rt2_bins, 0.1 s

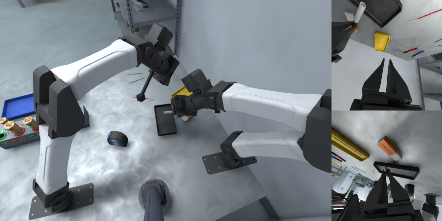R 284 -174 50, 39 47 -79, -91 11 -39, 9. L 379 -127 131, 31 -51 -80, 86 50 1, 13. Camera -90 -16 634, 55 -13 -82, -23 -97 0

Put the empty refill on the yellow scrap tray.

0 127 130 131 130 136 115 232 126 149 129 131 130 131 212
